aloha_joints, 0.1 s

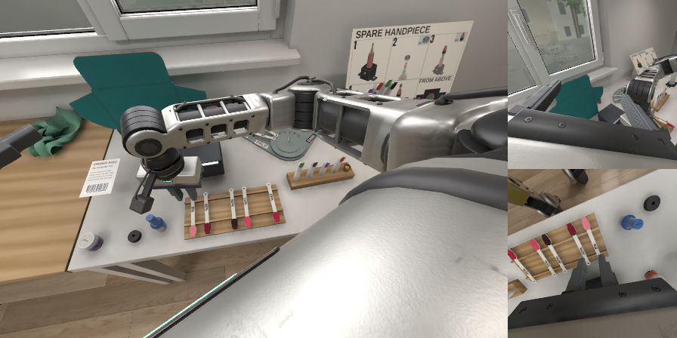R joints 61 18 -78 104 64 -98 -68, 363 -15 102, -1 -1 -100, 52 86 -1, 23. L joints 14 40 1 132 -94 52 -42, 423 129 380, 54 -84 -7, -79 -48 -38, 110. Torso joints 464. Base. Head -33 56. Camera 100 -38 525, 47 -30 -83, -54 -84 0
[0.252, 0.698, 0.025, 2.312, -1.636, 0.903, -0.730, 1.00, 1.059, 0.312, -1.369, 1.816, 1.112, -1.717, -1.179, 0.21, 0.464, 0.000, 0.000, 0.000, -0.568, 0.978]

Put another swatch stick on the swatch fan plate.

[0.252, 0.698, 0.025, 2.312, -1.635, 0.903, -0.731, 1.00, 1.016, 0.286, -1.442, 1.763, 1.044, -1.628, -1.309, 0.21, 0.464, 0.000, 0.000, 0.000, -0.567, 0.977]
